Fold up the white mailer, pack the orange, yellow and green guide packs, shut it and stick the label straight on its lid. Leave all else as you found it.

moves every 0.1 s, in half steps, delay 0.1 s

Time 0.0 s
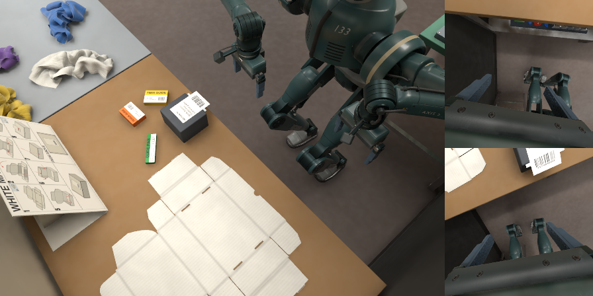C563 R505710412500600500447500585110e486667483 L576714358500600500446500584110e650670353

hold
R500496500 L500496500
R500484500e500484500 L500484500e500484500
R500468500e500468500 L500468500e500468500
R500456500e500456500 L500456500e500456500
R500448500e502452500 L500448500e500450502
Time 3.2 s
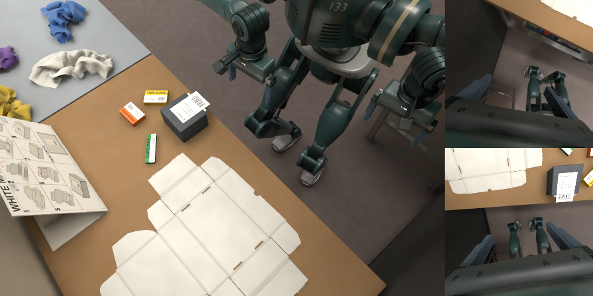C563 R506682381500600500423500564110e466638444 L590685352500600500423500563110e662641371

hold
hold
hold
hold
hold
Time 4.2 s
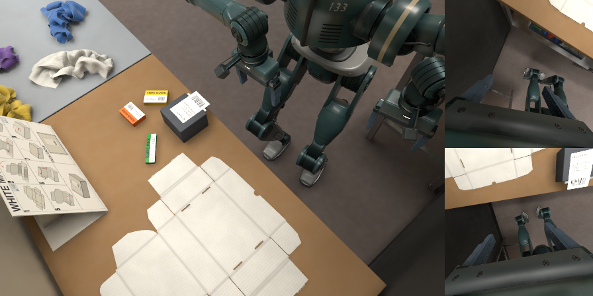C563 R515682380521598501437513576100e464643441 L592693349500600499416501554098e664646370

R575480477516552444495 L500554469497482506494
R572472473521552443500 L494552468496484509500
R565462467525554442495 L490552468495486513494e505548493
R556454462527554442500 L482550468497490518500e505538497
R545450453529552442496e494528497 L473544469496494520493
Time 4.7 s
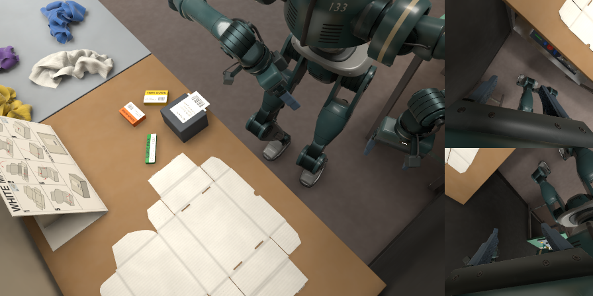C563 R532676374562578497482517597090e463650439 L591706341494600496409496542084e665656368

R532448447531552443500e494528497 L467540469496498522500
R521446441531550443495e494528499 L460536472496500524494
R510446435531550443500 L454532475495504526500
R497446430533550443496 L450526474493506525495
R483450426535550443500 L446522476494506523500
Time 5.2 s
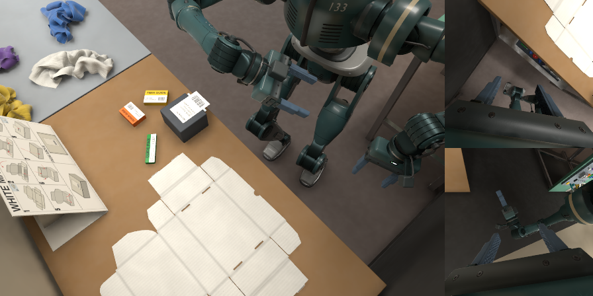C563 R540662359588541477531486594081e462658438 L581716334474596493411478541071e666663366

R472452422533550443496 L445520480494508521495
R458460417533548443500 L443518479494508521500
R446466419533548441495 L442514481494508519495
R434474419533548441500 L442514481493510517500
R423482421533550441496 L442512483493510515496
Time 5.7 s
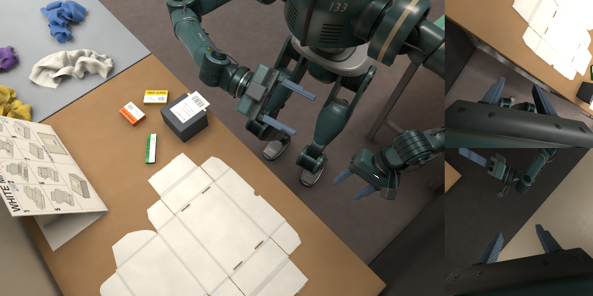C563 R532651338583507445547438563068e461664437 L567721328455589491420464548056e660683362

R414494425533550443500 L440510483494508513500
R405504430531548443495 L440510485494508511496
R398514436529548440500 L442510485492508509500
R395524442530548438496 L442510485492508509500
R391534451529548440500 L442510485493506507500
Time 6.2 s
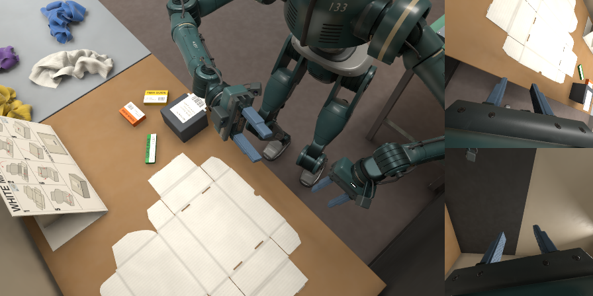C563 R508650319550491414522405523059e461665438 L551724324444582490429459557048e648698358

R389546461529548440495 L440510485493506505493
R389556471529548440500 L440508485491506502500
R391564482527548440496 L442508485492506501500
R398574493526548438500e503496496 L441510487492506499500
R402582502526550438495e503504496 L441510487492506499493
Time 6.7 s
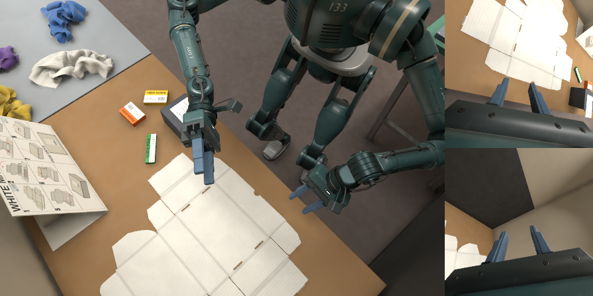C563 R479663310505501400471404498046e461662438 L535726320441580488434460564041e634706354

R410588512526548438500 L442510485491504496500
R421592520523548439496 L442510485491502494500
R429598530523550439500 L442512485491502492500
R438602539524550437496 L440512485490502490494
R450600548522552439500 L442512485490502490500
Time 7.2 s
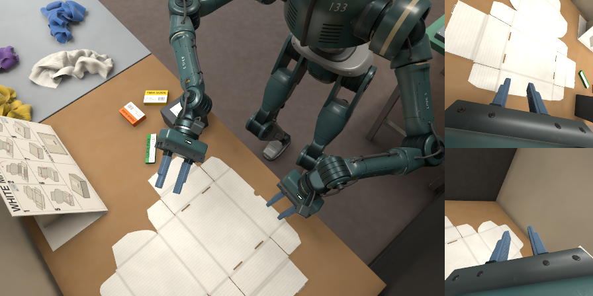C563 R456686314469530410423436505037e461665437 L519729317444581484435468569034e617709351

R458602553521554441495e500524498 L442512485490502488500
R473600558521554443500e502520498 L442512485488500486500
R482598566523554443492 L442512485489500484491
R493596572523556443500 L442514485489500482500
R501590573524558448500 L444512485487498481500
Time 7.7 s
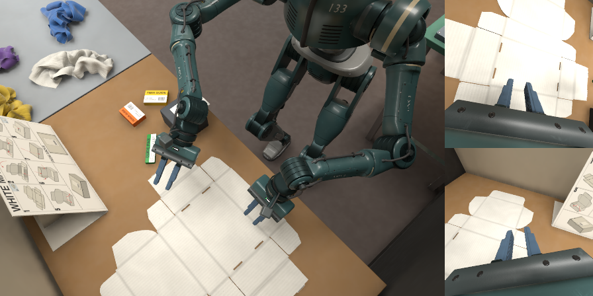C563 R446715331458570442411483543020e461674437 L502733312455586476433485573019e593705349

R510588569523554453500 L450518487489498482500
R514584557519544463500 L457522488491498484500
R510578536512526480500e507526497 L475528493494498491500
R503566515505510493500 L490530498
R502540502 L500522498
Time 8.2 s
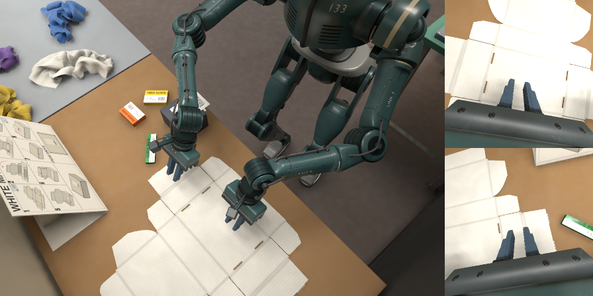C563 R448736345467589468431500572020e463681437 L491738310467589469431500572019e580701352

hold
hold
hold
hold
hold
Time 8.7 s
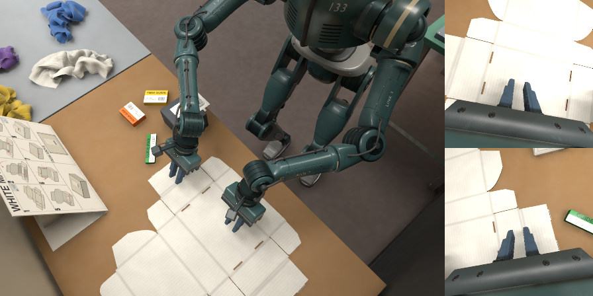C563 R449741345467589469431500573020e463683437 L491741309467589468431500572019e579702353

R500516500 L500518500
R500534500 L500534500
R500546500 L500546500
R498544500 L500544500
R500536500 L500536500
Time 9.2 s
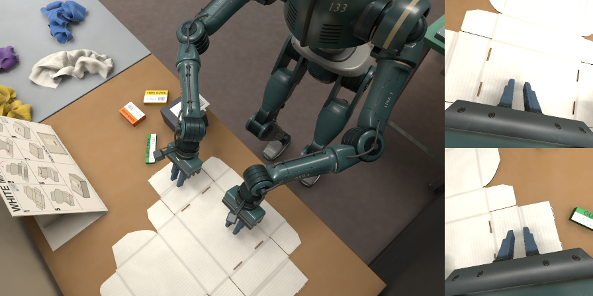C563 R449748345467589469431500573020e464686436 L491748309467589469431500572019e579704354

R500528500 L500526502
R500520498 L500520502
R500516500 L500516500
hold
hold
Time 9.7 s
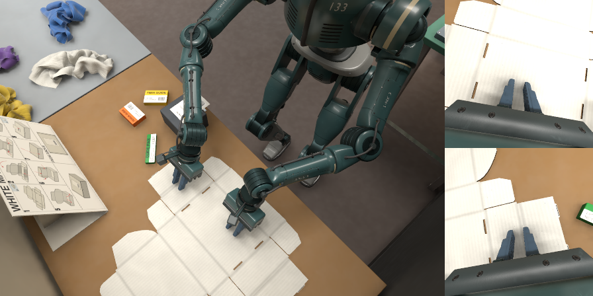C563 R449753345467589469431500573020e466689435 L491752310466589468431500572019e579707355

hold
L500510500
L500508500
R504506503 L504506501
R520506514 L521506510500502498500
R542506526 L541506522e551514489
R560508538502502498500 L559506533500502498500e571518489
R570508541 L566508539502502498500
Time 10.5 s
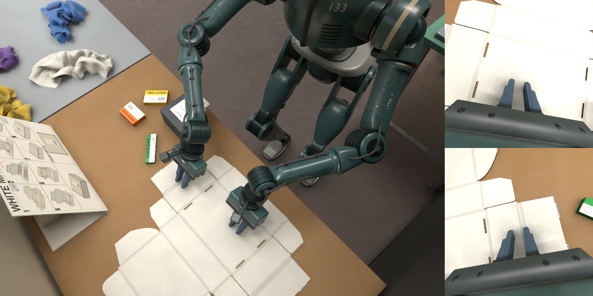C563 R453753347466589468431500573020e464690438 L495752312466589468431500573019e584708354

R573508544500504498500e485502517 L568508539502504498500
R573508544e487502516 L570508539
R571508544502502498500e492504513 L570508539
R571508544502502498500e497508507 L570508539501502496500
R573508544502504498500e499510506 L570506539501504496500
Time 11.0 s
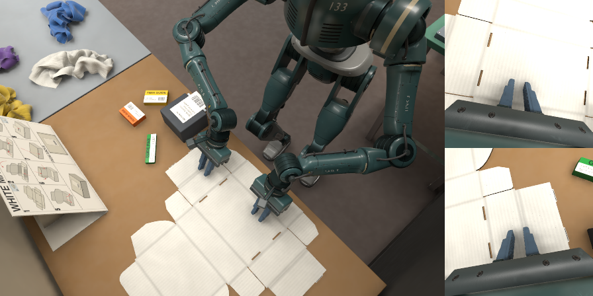C563 R472753359465589469433500574020e460690443 L513752322465588469433500574019e608713353

R573508546e502512502 L572508542503504496500
R573508544e504512501 L570508541
R571508544501504496500e507510497 L570506539502502498500
R566508541e511514494 L562506536
R557508535502502498500e511514494 L553506530501502496500
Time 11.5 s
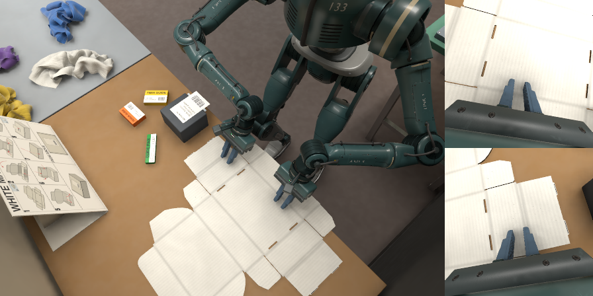C563 R488753369465588470435500576020e461692443 L529752331464588470435500576019e623712354

R536508523 L533506518501502496500
hold
hold
hold
R494498497 L495496495
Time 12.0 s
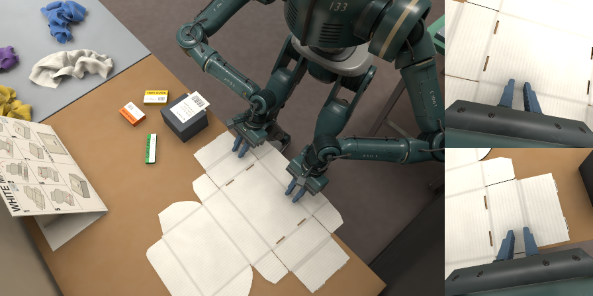C563 R496753373464588470436500576020e462693441 L536752335465589470436500576019e630710356

R483488491 L482486487
R460486476 L460484472
R443492465500502498500 L444492463500502500500
R438500460 L438500460
R444504463 L444506463
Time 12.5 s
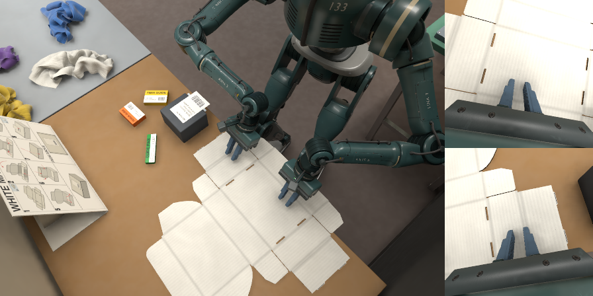C563 R489751369465589471436500577020e461692442 L529750330465589471436500577019e622711354

R462512475 L462512475
R484516489e503502496 L485516491
R511512508 L510512510
R530508526500498502500 L533506529500498500500
R544508539500496500500 L549508542500496500500
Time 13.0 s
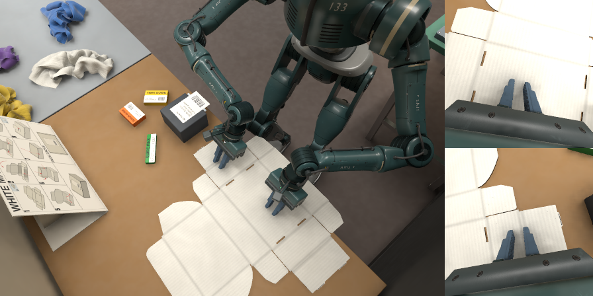C563 R481753364465589471436500577020e461691442 L521752326465589471436500577019e614713353

R551508544500496498500e497506507 L556508549500496498500
R549508542502496498500 L554508547502496498500
R542508536502496498500 L547508541502496498500
R526508523 L532508526
hold
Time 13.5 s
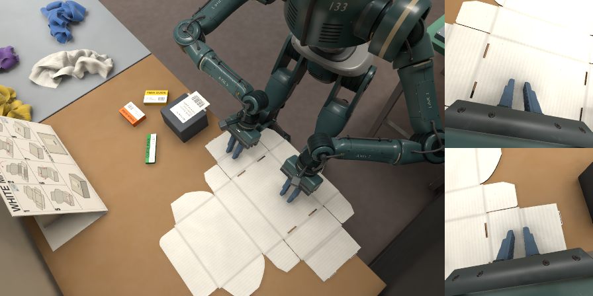C563 R493753373466589469433500574020e460693444 L534752337465588469433500575019e628713356

hold
hold
L504492503501510494505
L504478503502522490519
L500472502501540486500
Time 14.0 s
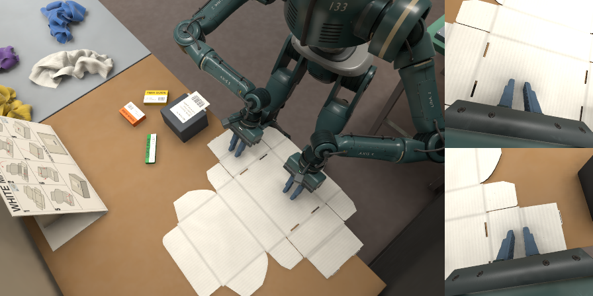C563 R493753374466589469433500574020e460693444 L535752338466589470435500576020e629712356

L498478502500556480524
L496482501500566478500
L496484501500568478521
L498486502500568480500
L498492502498568479520e473474481
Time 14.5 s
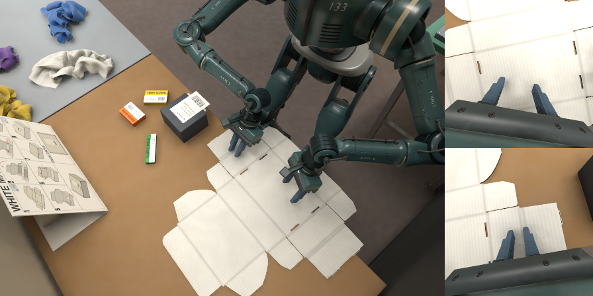C563 R493753374466589469433500574020e460693444 L534746338472595487486509599066e624704350

L498502502498568477500
L500510500498570475519
L500516500500570478500
L500518500500570478519
L500522500498568477500
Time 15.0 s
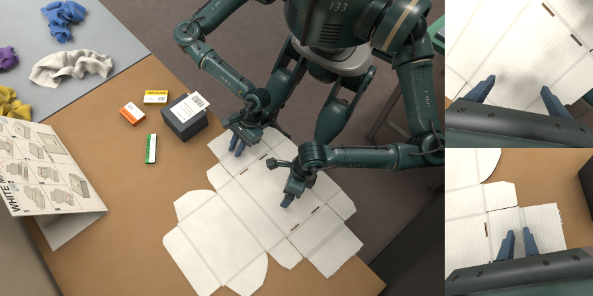C563 R493753374466589469433500574020e460693444 L534747338486599498543508590096e616701347

R501502504 L500524500498562479500
R497476507500500498500 L500528500498538487500
R485442505497498495507 L500526500498516498500
R466418496486494487500e457460543 L500516500495502505500
R452420485476490477510e446466569 L500504500490500512500
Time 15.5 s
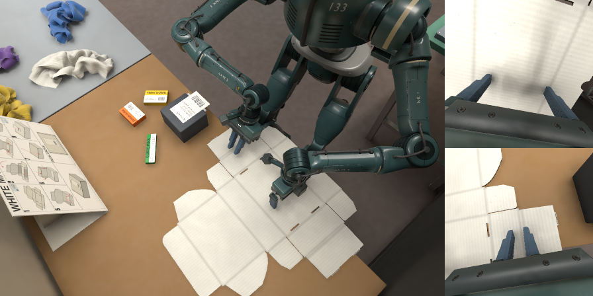C563 R492747375468589468433502574024e458691446 L534753338500600500577500563109e609701346

R439438468467486467500e449484586 L500502500485500517500
R433456457462484462508 L500502498482500519500
R430470452458484462500 L500502498482498521500
R431478453458484462508 L500502498482498521500
R432482449458482462500 L500502498484500519500
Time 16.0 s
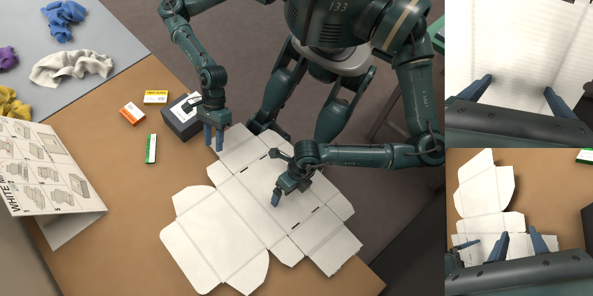C563 R476732366498581441431541559042e447688467 L534753338485598487576520562110e618701347

R432482449458482462510 L500502498487500516500
R435486445458484464500 L500504498490500510500
R442490442460486466500e532572480
R467506439468490474500e546576452
R490524435481494482500
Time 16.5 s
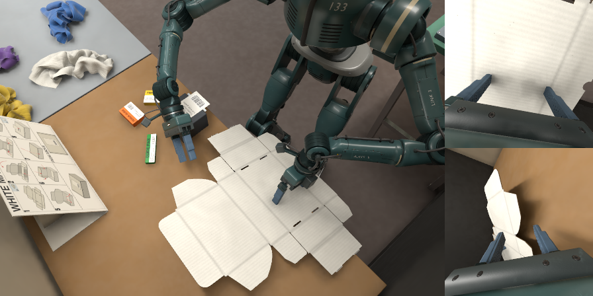C563 R459728353531549419445579527060e449699472 L534752339474594478573534559110e624702349

R512530435491496492500
R523530441
R523524451
R518520459500500502492
R513508476495500505500 L499508496503498496500
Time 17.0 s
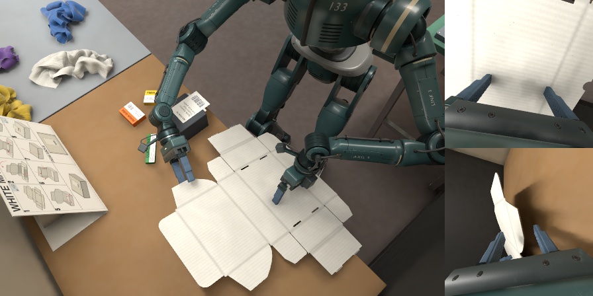C563 R461735338538539416451586518060e460707456 L534752339474594478573534559110e624701349

R511498494490498508485 L499510496508498491500
R507494505486496512500 L498512498510500488500
R509492508481494515487 L498514498513500484500
R511490508481494517500 L498514498515500483500
R513488508481494517487 L498514498515500483500
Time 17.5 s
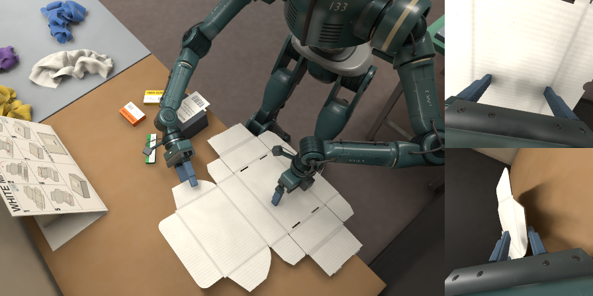C563 R464734336537533413444582508032e462711456 L534752338483597485576522562110e619701347

R517484509481492517500 L500514498515500484500
R520480512481488517488 L500514500515498483500
R521474516483482517500 L500514500513498482500
R527470519484478519500 L500514500513500486500
R534466525478480529500e490504521 L502512502510500492500
